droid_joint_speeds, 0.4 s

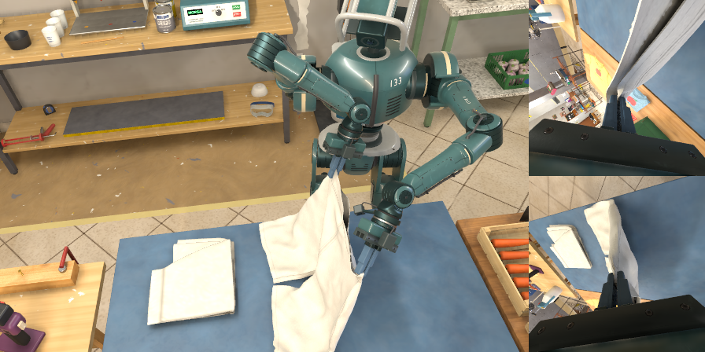R joints 142 18 -123 133 -75 72 85, 336 -127 325, 32 -30 -90, -15 92 -36, 4. L joints 99 8 -106 68 -109 36 -81, 666 -75 320, 65 -43 -63, -12 76 -64, 3. Torso joints 478. Base. Camera 1277 -223 1289, -69 -8 -72, -5 100 -6

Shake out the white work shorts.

[0.00, -0.01, 0.00, 0.00, 0.00, 0.00, 0.00, 0.95, 0.00, 0.01, 0.00, 0.00, 0.00, 0.00, 0.00, 0.96, 0.000, -0.004, 0.023, 0.004]
